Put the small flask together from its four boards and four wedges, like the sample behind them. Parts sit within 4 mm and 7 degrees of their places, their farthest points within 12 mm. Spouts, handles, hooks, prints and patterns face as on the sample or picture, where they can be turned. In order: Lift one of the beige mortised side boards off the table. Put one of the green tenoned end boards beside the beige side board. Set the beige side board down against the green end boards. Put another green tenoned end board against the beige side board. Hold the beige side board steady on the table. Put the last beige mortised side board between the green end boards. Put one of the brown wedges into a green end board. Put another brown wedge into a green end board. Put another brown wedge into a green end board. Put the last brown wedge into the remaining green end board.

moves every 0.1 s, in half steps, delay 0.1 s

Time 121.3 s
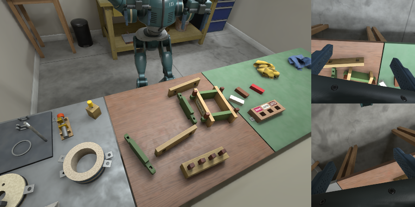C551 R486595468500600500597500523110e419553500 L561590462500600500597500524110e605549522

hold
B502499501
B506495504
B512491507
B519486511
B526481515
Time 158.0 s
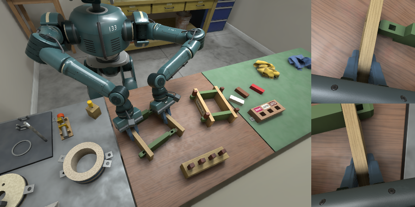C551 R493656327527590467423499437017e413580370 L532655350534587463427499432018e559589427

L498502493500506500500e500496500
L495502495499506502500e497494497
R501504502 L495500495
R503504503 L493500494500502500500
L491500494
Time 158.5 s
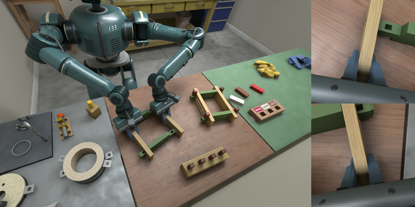C551 R493657327527590467423499437017e413580370 L531655349532587462424500435017e559588427

R505504505 L489500493499500502500
R507504506502498501500 L490500491
R506504508 L488500491498500501500
R506504508 L488500491
L491500494
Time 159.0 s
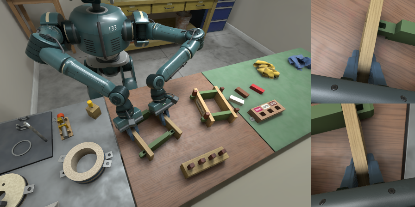C551 R493656327527590467423499437017e413580370 L529655348532587461423500436018e558588425

hold
hold
hold
hold
hold
R505504505502498499500 L486500490
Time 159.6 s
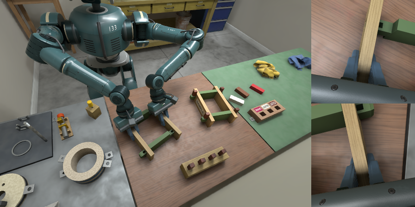C551 R494656327527590467423499436017e413580371 L528655347532586461423499436017e557588424

L474500481
R507502506504500499500 L466498472498502499500
R509502506505500497500 L468498473
R513502512505498497500 L474496481498500501500
R516502517505498497500 L479496486495498503500
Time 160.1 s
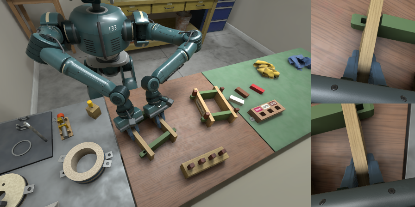C551 R494656327527590467423500436017e413580370 L523655343531586461422500437018e554588420

R520502520505496495500 L480496489
R520502520
R514502516505496497500 L486496492
R510502511505498497500 L491498496498502501500
R505502505502500499500 L496498499
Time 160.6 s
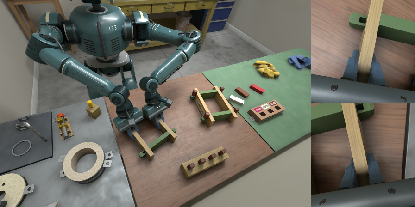C551 R494656327527590467422500437017e413580370 L523655343532586461423500436018e553588419

R502502501 L500500500500500500500
R500502500
L500500500
R500502500502500501500
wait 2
R500502500502500501540 L502500501500500500540
R500502500502500501540 L500498500500500500540
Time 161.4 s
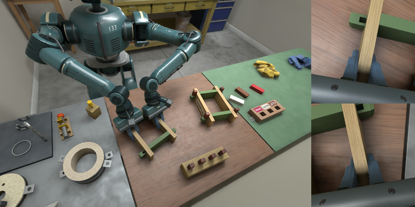C551 R494656327527590467423500437017e413580370 L523655343532586461423500436017e553589419

R500500500502500501540 L500498500500500500540
R500498500502500501540 L499496502500500500540
R500498500502500501538 L499488502500500500537
L497476503
L495456505
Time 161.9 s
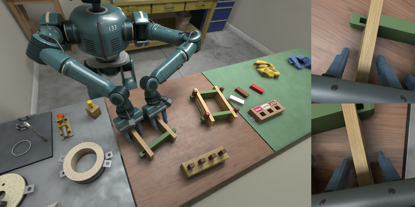C551 R494657327527591468423501437056e413580370 L523654343532586461423500436057e553588419

L494438507e499466510
L496426509
R498498499 L496424507
R498490499 L497438503
R498476501 L498458499
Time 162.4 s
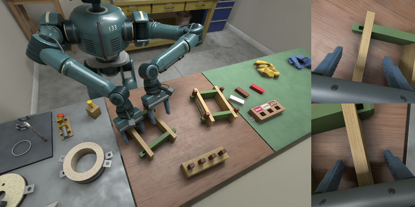C551 R493657327527591468423501437076e413580370 L521638345532586461423499436076e554581422

R497456505 L500478500
R496436507
R497424505
R495424503
R498440501
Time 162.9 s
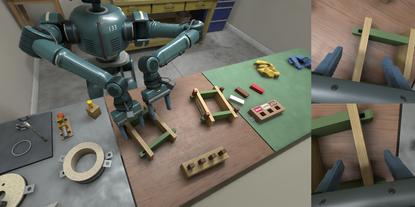C551 R493644328527591468423501437076e410573371 L521632345532586461423500436076e553578423

R500456500
R500478500
hold
R500500500
hold
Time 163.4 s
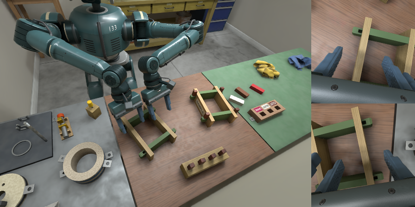C551 R492634328527591468422501437076e409569373 L521632345532586461423500436076e553579423

hold
B500503495
B499508486
B498514475
B497519464
B496524455
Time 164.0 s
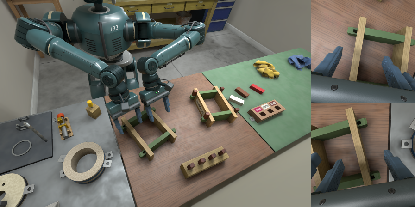C551 R489634327525591467419501441076e408569375 L519632342530586460420500440076e554579419

B496528447
B496531441
B496534435
B496536431
B496538429
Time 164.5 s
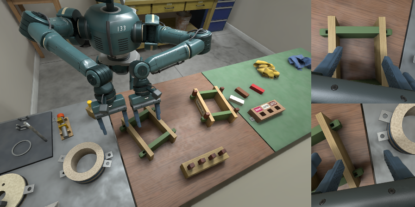C551 R474634324518591463409501459076e405569387 L506632333521586454409500458076e557578402

B496538429
B496538429
B496536432
B496534436
B496530442
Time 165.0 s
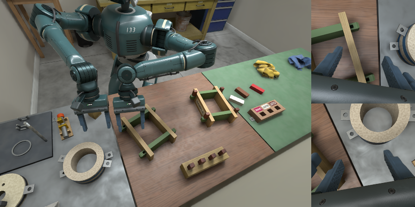C551 R456634325507591459401501484076e405569403 L489632325508586450401500483076e556578379

B497527448
B497523456
B498518466
B498512477
B499507487
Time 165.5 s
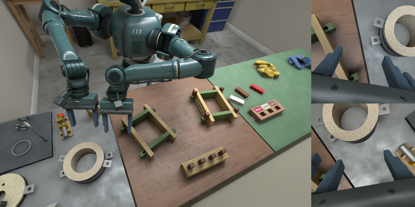C551 R445634327501591459400501499076e407569414 L478632322501586450400500498076e551578363

hold
hold
hold
hold
hold
R490496508 L516500496502506501500
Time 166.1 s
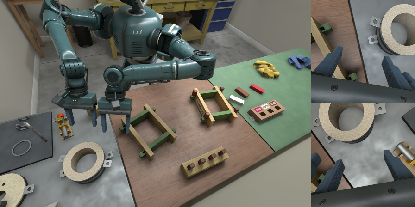C551 R443634328500591459400501501076e408569415 L476632322499586450400500501076e551578361

R475490516 L535498493506512500500
R453480529 L565496488511524499500
R436476539 L589496482515532498500
R429474543 L609496479518540496500
R431474542 L622496476518544494500
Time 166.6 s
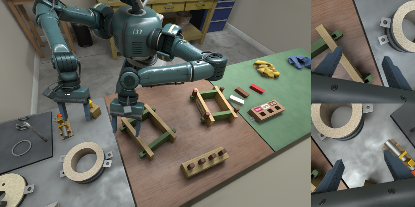C551 R436631332500591459400501501076e399565421 L486632320494589455401500513076e565582365

R446480533 L628496476519546492500
R463488521 L630496476519546491500e564520541
R483494510 L631496474520548489500e547512535
R495498503 L631494474518548488500
L631494474514548485500
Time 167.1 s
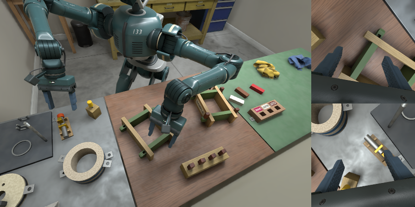C551 R422626341500591459400501502076e389562430 L522630314485596478416500554076e585588376

R500500500 L633494475515548483500
L633494475513546483500
L631496474511546482500
L618502477508540484500
L592508481506532485500
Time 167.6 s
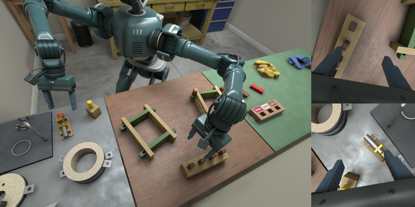C551 R422626341500591459400501501076e389562430 L557629307492600495445500584076e588590379

L560510485503522488500
L534510490502514492500
L514508495
hold
L500500500
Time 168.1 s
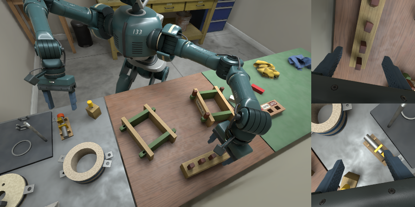C551 R422626341500591459400501502076e389562430 L571631305499600500461500592076e586590377

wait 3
L498500499
hold
L498500499
L498500499
hold
hold
L500514500500500500460e503496505
